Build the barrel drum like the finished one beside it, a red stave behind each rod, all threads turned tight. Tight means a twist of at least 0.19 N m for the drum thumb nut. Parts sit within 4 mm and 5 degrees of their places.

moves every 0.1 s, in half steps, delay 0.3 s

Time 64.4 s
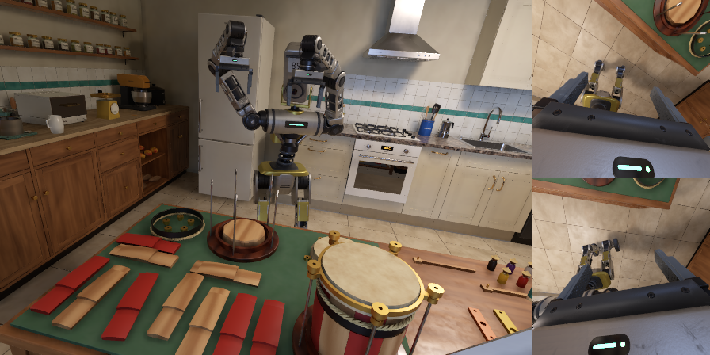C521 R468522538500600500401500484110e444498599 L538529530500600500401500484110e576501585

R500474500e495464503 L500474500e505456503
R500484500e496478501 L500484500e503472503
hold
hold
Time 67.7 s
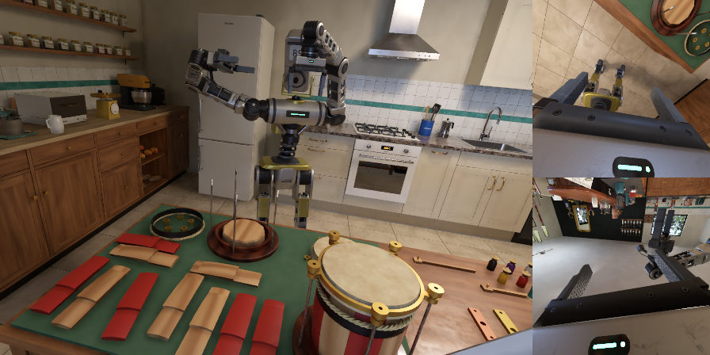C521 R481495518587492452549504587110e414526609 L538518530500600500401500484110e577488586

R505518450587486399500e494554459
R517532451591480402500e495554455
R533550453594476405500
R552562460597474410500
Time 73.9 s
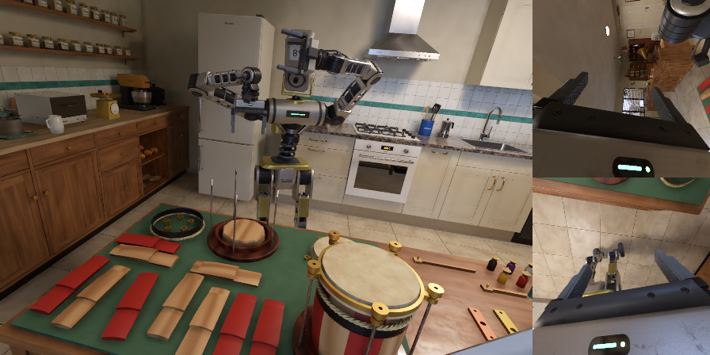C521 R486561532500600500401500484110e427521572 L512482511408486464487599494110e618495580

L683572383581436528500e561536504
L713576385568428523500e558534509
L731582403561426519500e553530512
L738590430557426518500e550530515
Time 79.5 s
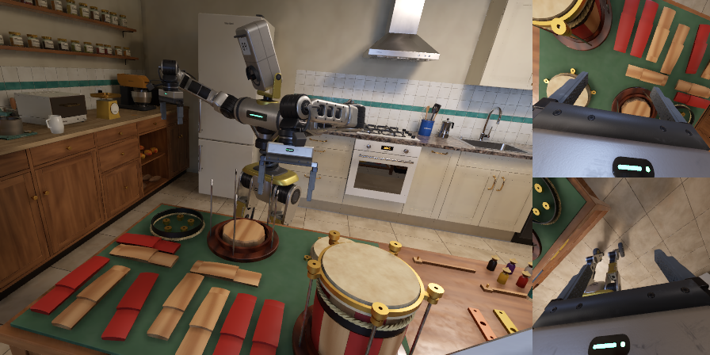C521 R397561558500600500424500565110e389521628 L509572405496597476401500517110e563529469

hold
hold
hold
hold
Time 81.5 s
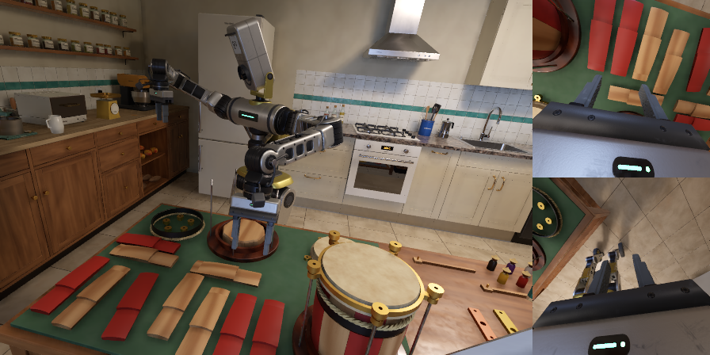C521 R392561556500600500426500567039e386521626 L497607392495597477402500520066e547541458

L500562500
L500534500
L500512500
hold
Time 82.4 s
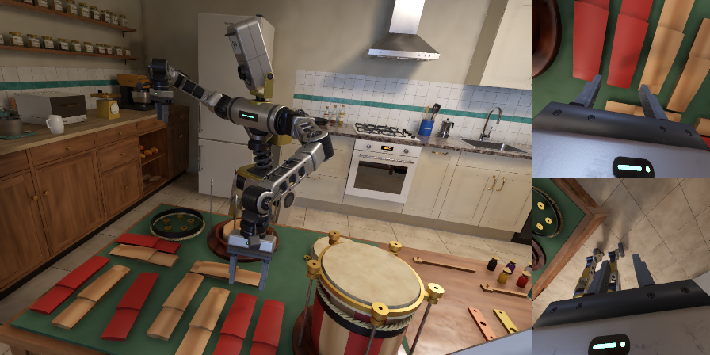C521 R392561556500600500426500567039e386521626 L497626390495597476402500520066e542550457

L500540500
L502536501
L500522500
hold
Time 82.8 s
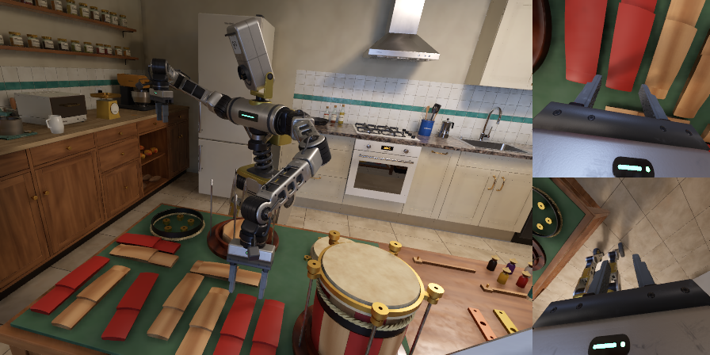C521 R392561556500600500426500567039e386521626 L497635391495597477402500520066e540555457

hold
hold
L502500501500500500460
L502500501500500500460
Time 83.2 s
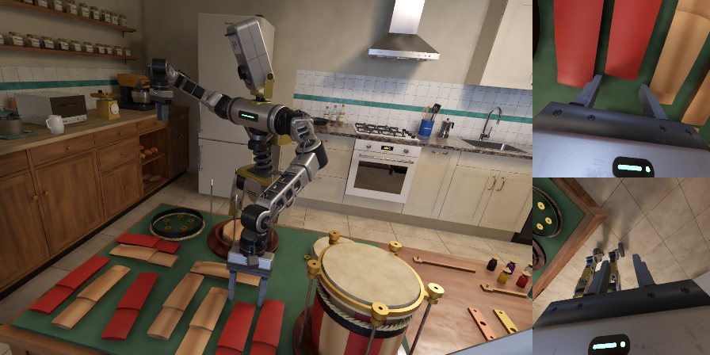C521 R392561556500600500426500567039e386521626 L497638391495597476402500520066e539557457

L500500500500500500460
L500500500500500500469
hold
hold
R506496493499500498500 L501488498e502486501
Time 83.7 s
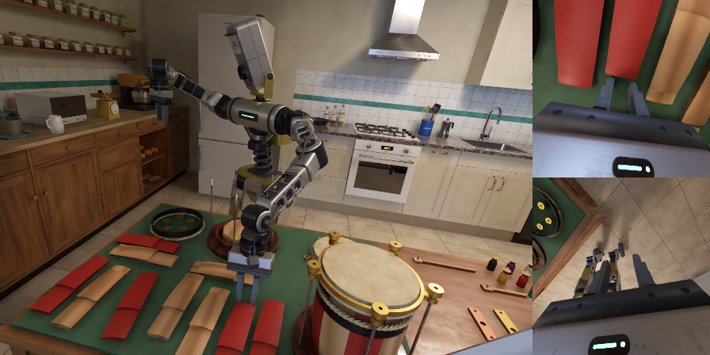C521 R392561556500600500426500567039e386521626 L497638391495597476402500520009e539557457

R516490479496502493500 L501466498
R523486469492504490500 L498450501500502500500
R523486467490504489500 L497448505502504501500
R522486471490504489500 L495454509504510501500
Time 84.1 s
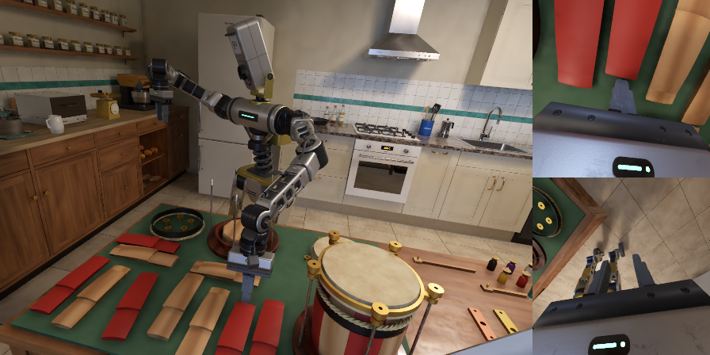C521 R393560555502600499426502567039e386520625 L497637391495597476402500520000e540554457

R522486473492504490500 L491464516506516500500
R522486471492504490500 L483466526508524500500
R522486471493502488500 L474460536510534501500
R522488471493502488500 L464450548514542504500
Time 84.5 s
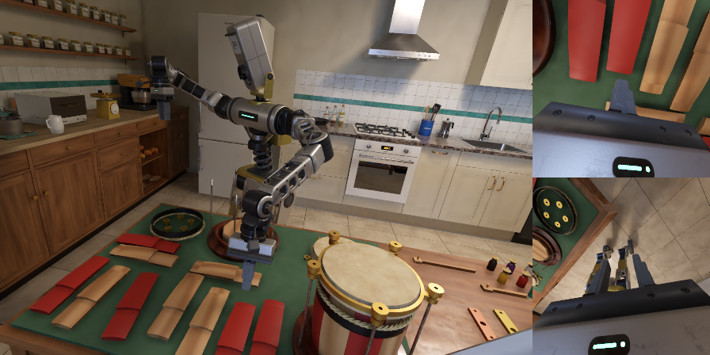C521 R398557548509599493428512569039e386519622 L496626392493597478403499525000e543550457

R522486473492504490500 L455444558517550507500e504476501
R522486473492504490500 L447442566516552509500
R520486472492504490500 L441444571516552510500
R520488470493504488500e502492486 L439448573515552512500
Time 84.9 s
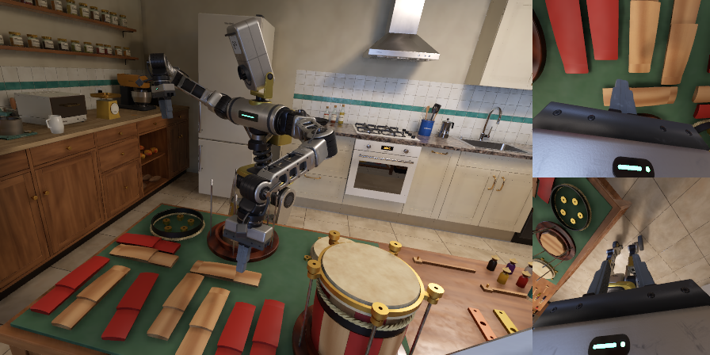C521 R403554542518598488431521570039e385517618 L490617400487599489413494550000e546546458

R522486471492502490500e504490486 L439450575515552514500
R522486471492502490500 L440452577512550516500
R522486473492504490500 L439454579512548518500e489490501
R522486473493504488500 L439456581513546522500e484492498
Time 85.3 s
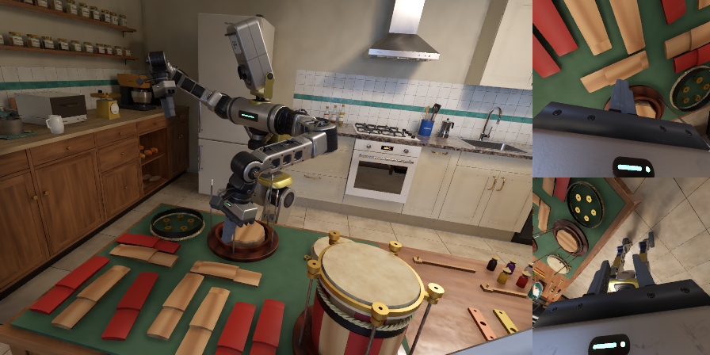C521 R407551536525595482435530570039e386516615 L477605415478597506440481578000e544543457

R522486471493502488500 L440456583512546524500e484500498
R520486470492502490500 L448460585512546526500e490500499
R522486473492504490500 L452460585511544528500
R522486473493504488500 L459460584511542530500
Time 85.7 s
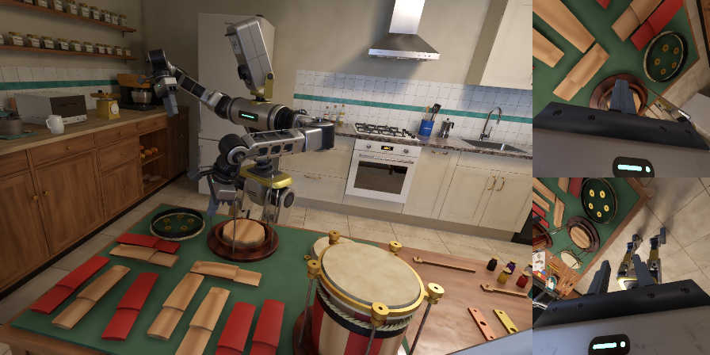C521 R412548531532592477440539570039e386515612 L464595432469592524474468591000e542542457

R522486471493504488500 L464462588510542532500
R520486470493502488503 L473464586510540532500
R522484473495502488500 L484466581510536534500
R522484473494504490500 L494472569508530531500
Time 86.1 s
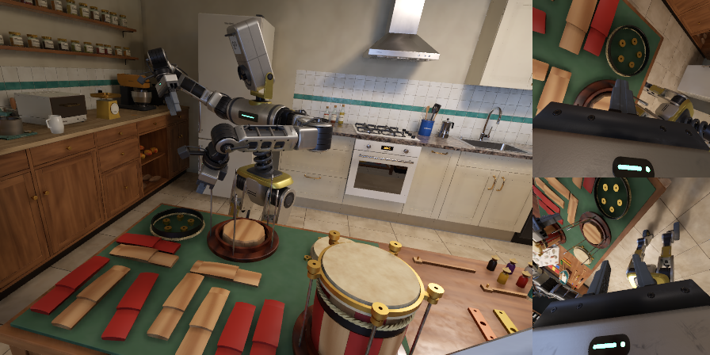C521 R417545525539588472445547569039e385515609 L454587450462583541512460591000e541543457

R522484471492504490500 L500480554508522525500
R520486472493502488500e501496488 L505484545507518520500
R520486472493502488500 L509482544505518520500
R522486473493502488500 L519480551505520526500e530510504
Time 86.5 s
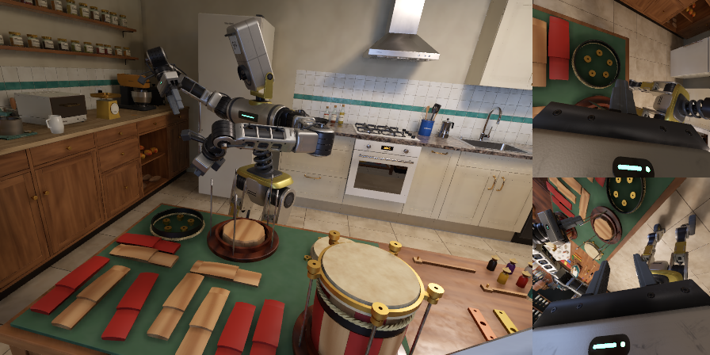C521 R422542519545583467451554568042e385515605 L450580466456571556543462582000e544547457

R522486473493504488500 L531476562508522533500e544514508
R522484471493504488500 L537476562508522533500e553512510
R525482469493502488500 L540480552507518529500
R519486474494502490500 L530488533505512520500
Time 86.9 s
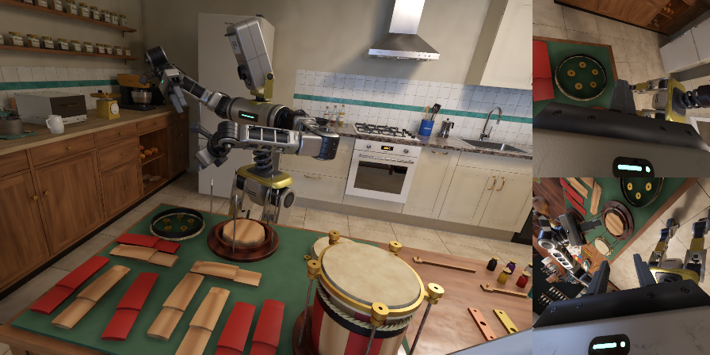C521 R426539513551577463456561566042e386514603 L452577475454562563558467575000e548548458

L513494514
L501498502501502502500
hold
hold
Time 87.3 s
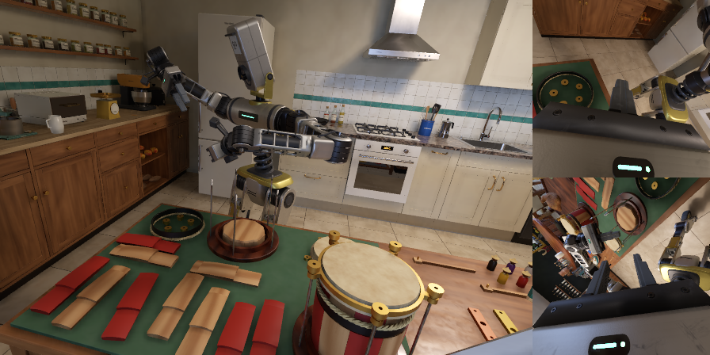C521 R431536507557571458463567564042e386515599 L460573486450549572573478565000e558551460

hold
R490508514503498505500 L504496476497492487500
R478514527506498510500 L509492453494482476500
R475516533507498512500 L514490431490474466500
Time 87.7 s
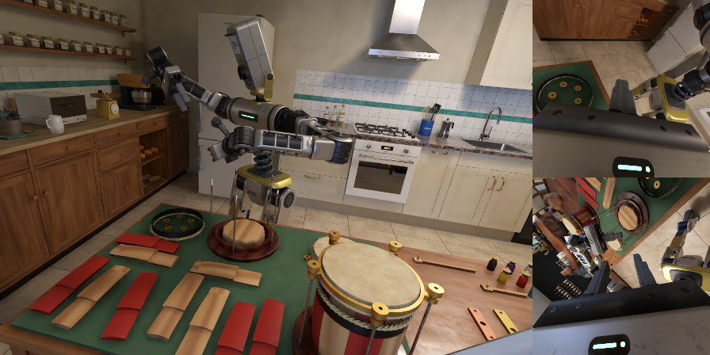C521 R431536507557571458464567564042e386515599 L460572486451548572573478564000e558551460

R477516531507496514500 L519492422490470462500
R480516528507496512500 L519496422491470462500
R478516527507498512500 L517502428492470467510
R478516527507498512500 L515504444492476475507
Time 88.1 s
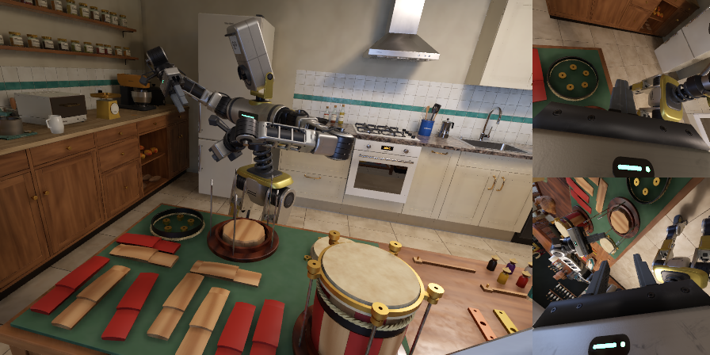C521 R426539513552577462457561566042e385515603 L463570473452563561555467577000e558547460

R480514530507496512500 L511504458493480481500e498484499
R480514528507496512500 L513508458493480481506e498486499
R478514527506498510500 L516512448493476480513e501484502
R478516527508498510500 L522518435492470477500
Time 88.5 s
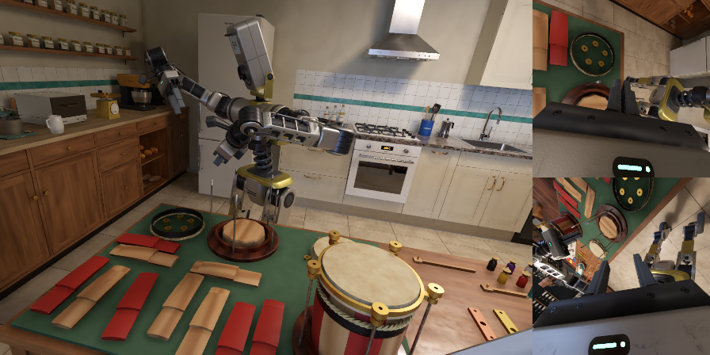C521 R421542519545583467450554568042e385515606 L466571461455575549533463587004e557543460

R478514529507496512500 L525520424488462474509
R478512527507496512500 L531526417486458474500
R478516527508498510500 L531534415486454475509
R478514527508498510500 L531540415485452477500
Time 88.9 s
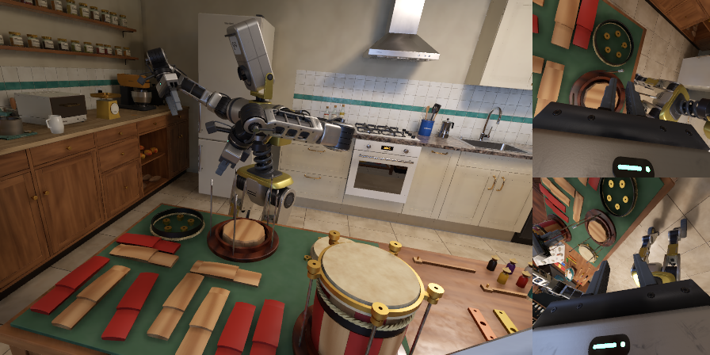C521 R417545524540587471446547569042e385516608 L470574450459583537511464593026e557541460

R478514529507496512500 L533542418485454479507
R480514530507496512500 L531542421484456481500
R480514530507496512497 L530544425485456486509
R478514527506498510497e502498517 L529548425484454490500e502500501
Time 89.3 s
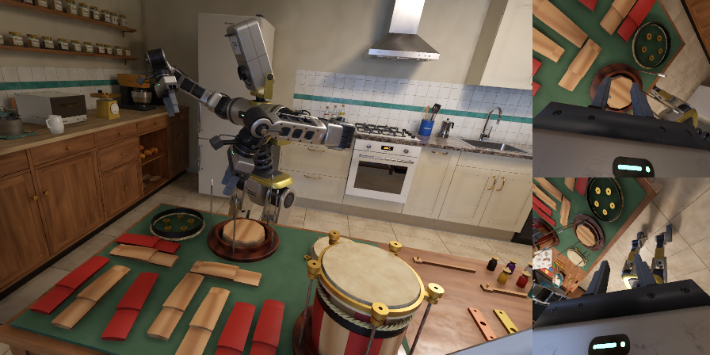C521 R412548531532592477440538570042e385517612 L478582430467593513469476592042e557541461

R478514527506498510500 L531552423484452491509
R480514530508496510500 L530556421481452493500
R478514529510496511500 L530560421481450495504
R478514527507496512500 L527562422480450499500
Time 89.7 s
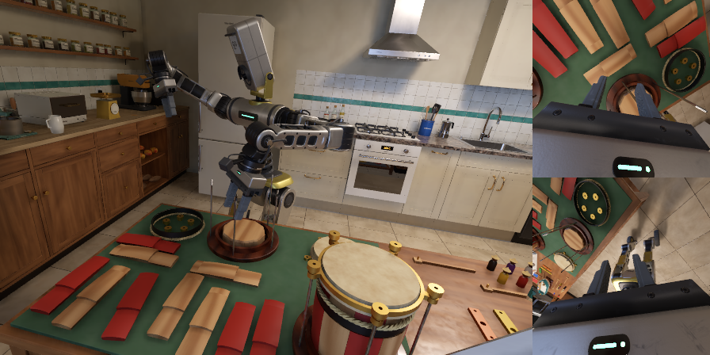C521 R407551537525595482435530570039e385517616 L485592414474596493438489578060e557541460

R478514527507496512500 L527562424479450503500
R478512529508498510500 L523558430480454505500
R478512529508498510500 L519554437482458506500
R478514527508496510500 L514544450486466507500
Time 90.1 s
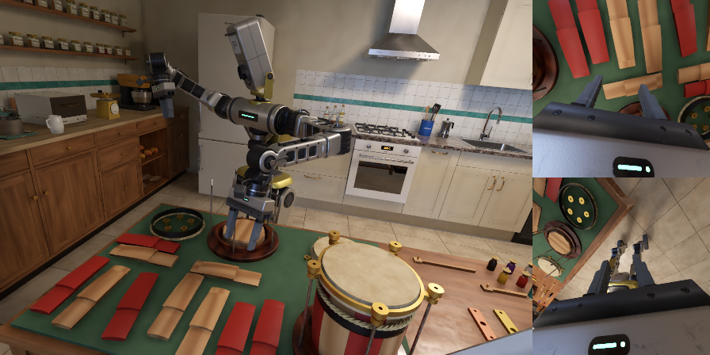C521 R402554543517598488431521569039e385518619 L492605397483594471414500551064e556545460

R480514528508496510500 L510536463488474505500
R480514530508496510500 L507532473491482504500e486506498
R478514529508496510500 L505534481493486502500
R475514531510496511500 L501536490
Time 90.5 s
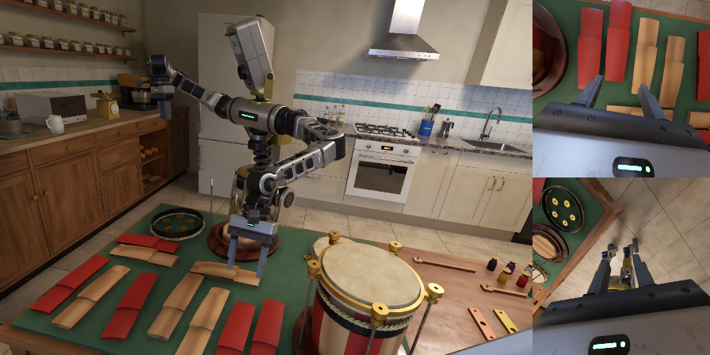C521 R398557549509599493428512569039e385520622 L495615386489590458404501527064e552550459

R476514529510496511500e504502516 L501542498
R487508519506498508500 L500528500499500502500
R496502507
L500502500500500500500
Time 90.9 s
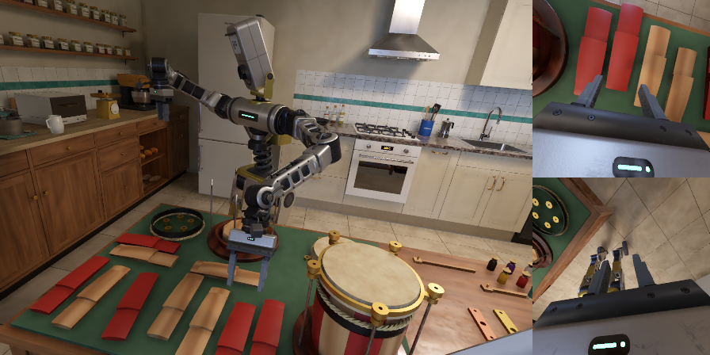C521 R392560555502600499426502567039e385522625 L496623384491588454402501521064e549552458

hold
L500500500
hold
hold
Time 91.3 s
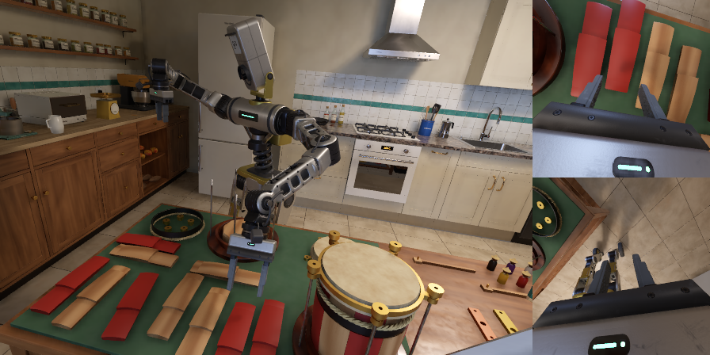C521 R392560556500600500426500567039e386522626 L496625383490588454402500520064e548553458

hold
L500522500
L501544498
L501550498
L501540498
L500534500
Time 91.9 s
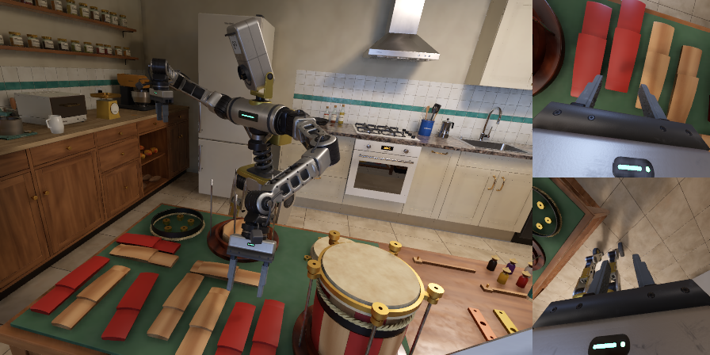C521 R392560556500600500426500567039e385522626 L496628383490588454402500521064e547555458

L500530500
L500520500
hold
hold
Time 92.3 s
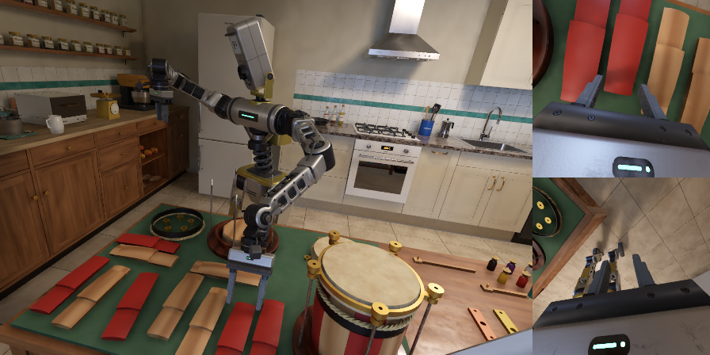C521 R392560556500600500426500567039e385522626 L496636383490588454402500520064e544559458

L502500501500500500460
L502500501500500500460
L500500500500500500460
L498500499500500500490
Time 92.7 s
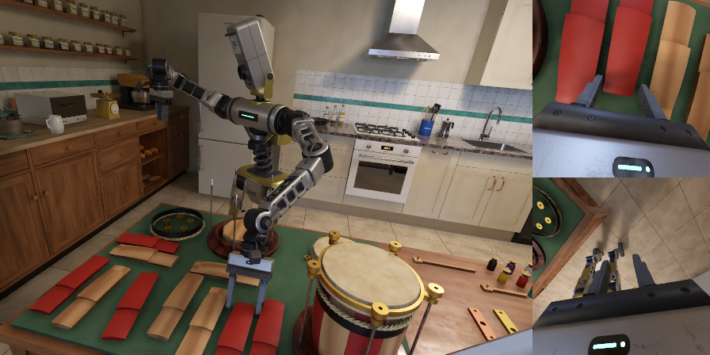C521 R392560556500600500426500567039e385521626 L496638383490588454402500521063e544559458

R501500498 L498496499500500500490
R510494486495502495500 L500476500500500500490
R522488473491504487500 L500452500
R525486467490504485500 L497444505502504501500e519468499
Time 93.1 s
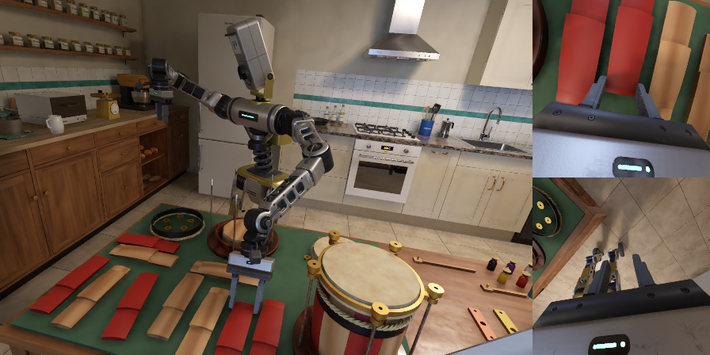C521 R392560556500600500426500567039e385521626 L496638383490588454402500521051e544559458

R523488469489504487500 L489450511504508499500
R523488469489504487500 L480462521506516500500
R523488469491504487500 L473472532511522499500
R522488471491504487500 L460470547515532500500
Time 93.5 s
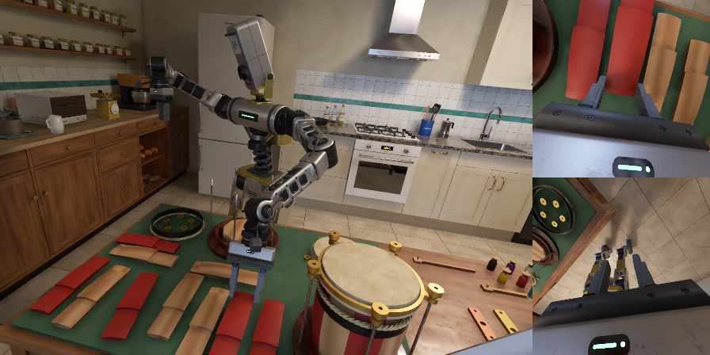C521 R397558550510599493428512568039e385521623 L495628384489589456403500523051e547554458

R522488471491504487500 L446462562520542503500
R522488473491502487500 L439452575521550506500
R522486471491502487500 L435446580521554508500e497482497
R522486471492504485500e501492490 L437448580518554509500
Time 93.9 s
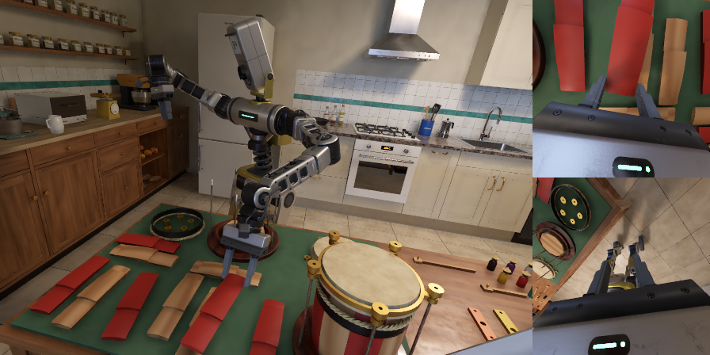C521 R402555543519597487432523570039e385520620 L486621394480593470411495545051e549551458

R522488471490504485500 L439448579517552513500
R522488471489504487500 L444448578517548515500
R520488470491504487500 L451450576514546516500
R520486470491504487500 L452448578511548520500
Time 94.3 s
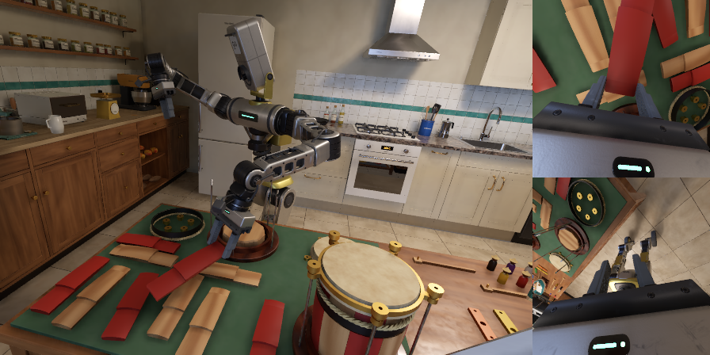C521 R407552537528594480436534569039e385519618 L473610411466594494435482574051e548548458

R522486471492502485500 L453446583512550524500
R522486471492502485500 L455442591511552528500
R522486471492504485500 L460440595513552530500
R522486471491504487500 L468442595510550534500e506500500
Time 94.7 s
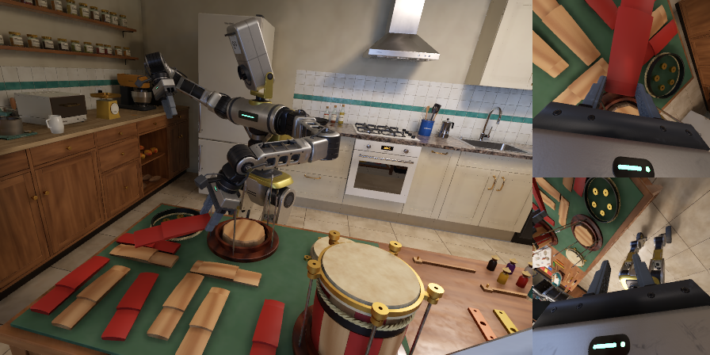C521 R411550531537589473442545568039e384519615 L462598427455588516469467589051e547548458

R522486471491502487500e499498487 L475444595509546536500
R522486471492502485500e499496487 L484450589510542534500
R522486471492504485503 L493456579508536531500
R520488472493504486500 L500468562505526526500
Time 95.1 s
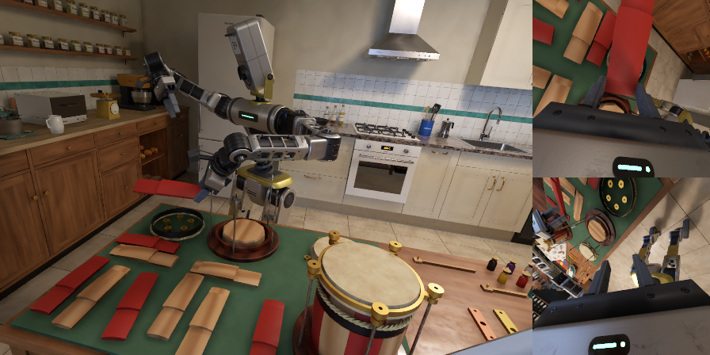C521 R416547525545583467448554566039e384520612 L454586448446574541512459590051e549549458

R520486472493502486500 L504476549505520520500
R520486470492502485500 L507478550505520520500
R522486471492504485500 L511474559505522526500
R522486471492504485500 L521470574506526533500
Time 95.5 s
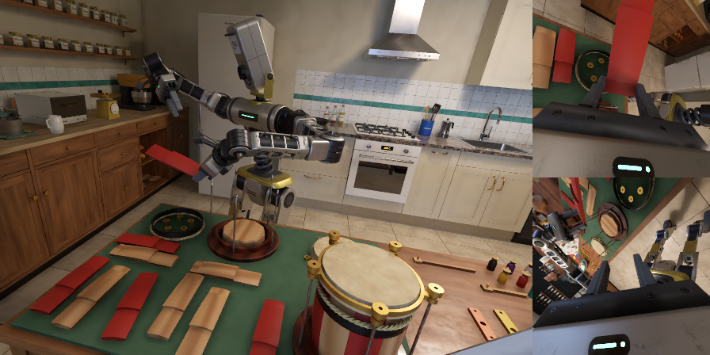C521 R421544519553576462456562565042e383520609 L453579462443561555539460583051e551551459

R522484471491502487500 L532468583507530535500
R523484469492502485500 L534474575506526533500
R520484470492502485500 L532482558505518526500
R513490481494502490500 L520490532504510516500
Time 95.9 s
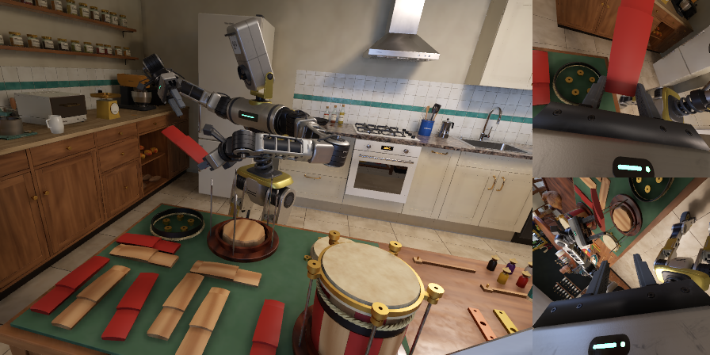C521 R426541513560568457465570561042e383521606 L457573477443546568562469572051e557554461

hold
hold
hold
hold
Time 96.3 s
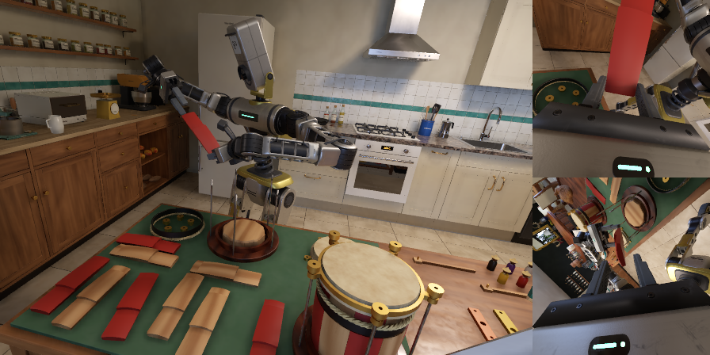C521 R429538508564562454471575559042e382522603 L462570485444537574571476566051e562556462

R515512492
R528524481
R531530477
R529526479 L500500500
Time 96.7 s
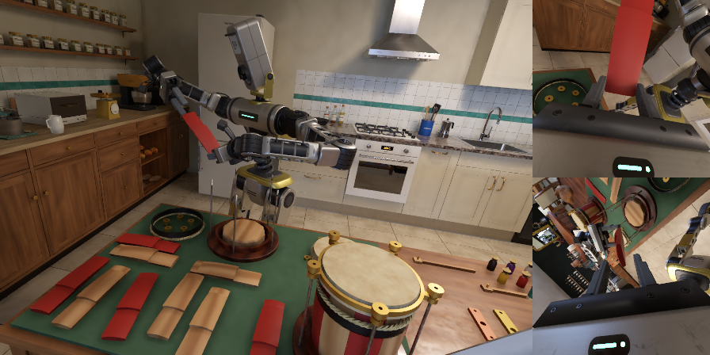C521 R430539508564561454471575559042e382522603 L462570485444537574571476566051e562556462

R521520485
R513514489
hold
R502502499
